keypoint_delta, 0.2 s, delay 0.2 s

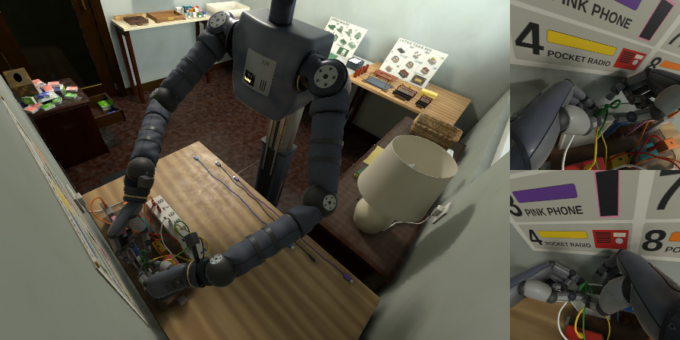R -232 645 279, 47 71 -52, -75 1 -66, 17, tips 15 24 124, 15 69 126, 6 43 74, -10 41 66, -21 39 60. L -204 673 260, -60 56 57, 68 -1 73, 0, tips 16 -41 125, 16 -61 126, 7 -44 68, -10 -42 60, -21 -40 54. Base. Camera 856, 9 72 69, 99 -12 0

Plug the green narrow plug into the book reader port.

R511513491497499496503498502t500500500i500500500m500499499r500500500l500500500 L500500500503500503497500496t500493498i501507498m500500499r500500500l500500499 B500500500
